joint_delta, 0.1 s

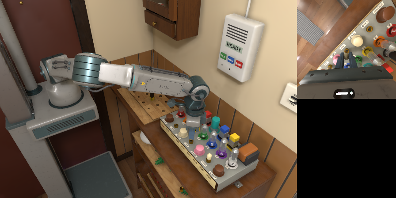R joints 82 66 61 78 -59 69 -156, 453 -471 114, 0 -1 -100, 64 76 0, 15. Torso joints 582. Base. Camera 39 -954 776, 34 72 -61, 88 -46 -5

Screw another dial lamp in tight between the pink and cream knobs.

R498503497499499497501495 B500500500
